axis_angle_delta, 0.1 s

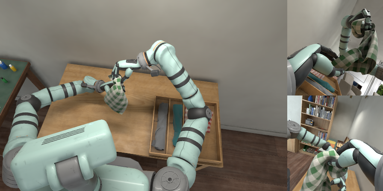R 412 2 383, -51 38 -77, 16 92 34, 0, tips 13 30 106, 18 42 105, 4 42 106. L 435 17 224, -77 -63 13, -62 69 -38, 30, tips 13 -18 105, 18 -60 105, 3 -61 105. Base. Camera 49 -130 985, 47 3 -88, 14 -99 3

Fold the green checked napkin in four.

right thumb: 0.3 3.4 -1.7; index: -0.4 -2.2 -1.2; middle: 0.0 -1.2 -0.7
left gripper: 2.0; thumb: -0.1 -0.6 0.0; index: 0.0 0.6 0.0; middle: 0.0 0.5 0.0
